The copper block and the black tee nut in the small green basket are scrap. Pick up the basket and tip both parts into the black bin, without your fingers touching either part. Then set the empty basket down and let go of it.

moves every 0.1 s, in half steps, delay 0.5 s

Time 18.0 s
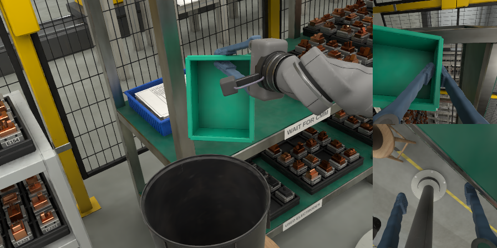C532 R578548484500600500514500599124e627472551 L511579435453521586513405530004e621589380

L549564590462522519500e515498541
L543568586462522519500e513498541
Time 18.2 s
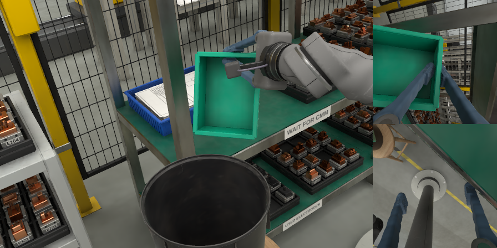C532 R578548484500600500514500599124e627472551 L516583444457529585518410540004e623589383

L538572581464522521500e511498539
L532576577464522523500e507496537
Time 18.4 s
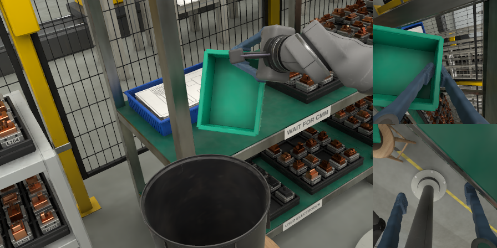C532 R578548484500600500514500599124e627472551 L521588454462539584527418551004e624589386

L524578572464522523500e503496534
L517582568466520525500
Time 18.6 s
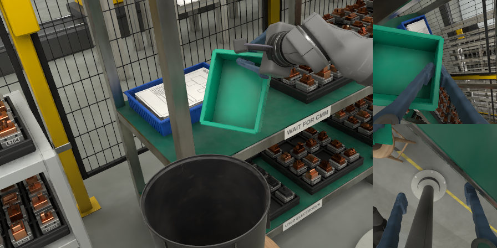C532 R578548484500600500514500599124e627472551 L525594461464546581535426557004e626589390

L509586565466520525500
L501590558468520527500
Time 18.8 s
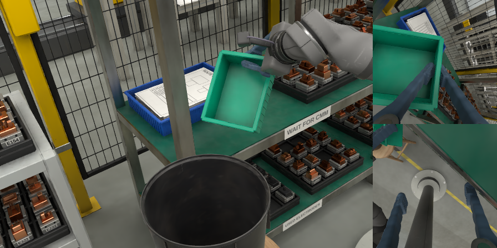C532 R578548484500600500514500599124e627472551 L528599467466551579541432561004e627589393

L494592554468520529500
L484596547469520532500
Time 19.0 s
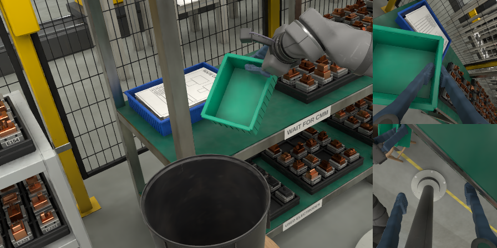C532 R578548484500600500514500599124e627472551 L530605473467557576549442565004e627589396

L477598542469520532500
L465602537471520532500
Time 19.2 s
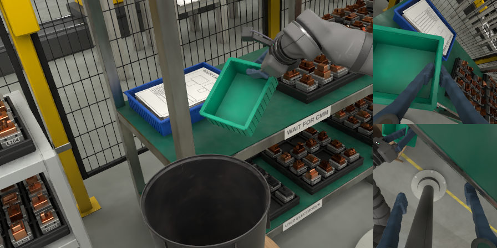C532 R578548484500600500514500599124e627472551 L531614480467563571559455567004e627588398

L455602536473520532500
L445598534478522526500
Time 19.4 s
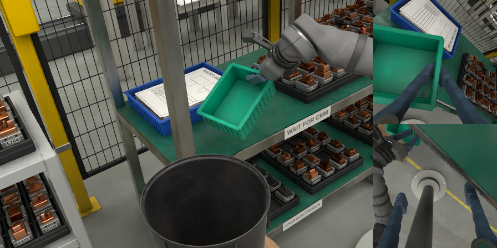C532 R578548484500600500514500599124e627472551 L530620483467566568565464567004e625588400

L439590531484522521500
L448580520491518513500
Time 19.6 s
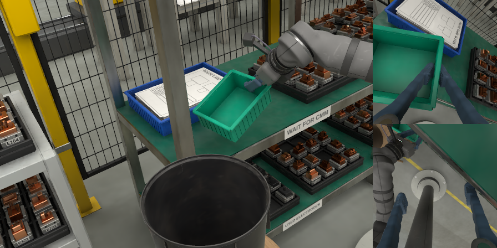C532 R578548484500600500514500599124e627472551 L528630488464569563573479565004e622588401

L463572509496512506500
L482558501
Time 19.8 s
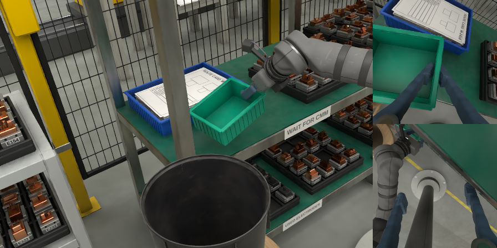C532 R578548484500600500514500599124e627472551 L525637491462570560577488562004e617587401

L490544497
L498526498500500500500
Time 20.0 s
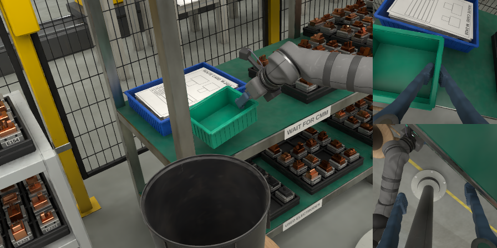C532 R578548484500600500514500599124e627472551 L519647494462571559583498556004e609585403

hold
hold
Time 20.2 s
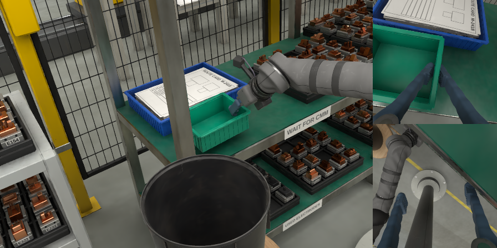C532 R578548484500600500514500599124e627472551 L517653495463571560585500553004e603584404

hold
L502506498502500500520
